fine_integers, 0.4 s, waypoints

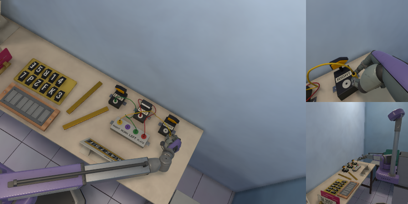R 737 -511 91, 54 54 -64, 71 -71 0, 0, tips 14 39 121, 16 63 122, 7 33 70, -8 28 64, -17 31 57. Camera 186 -455 1504, 43 8 -90, 48 -86 15
73668,-51068,9135,-23888,-9948,-11155,0,1409,3884,12148,1567,6279,12207,729,3275,6995,-819,2840,6429,-1710,3108,5667

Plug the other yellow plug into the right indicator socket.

76113,-48013,7871,-23762,-9654,-10887,0,1518,4774,11836,1673,5437,12005,727,3296,6990,-778,2851,6326,-1639,3060,5806
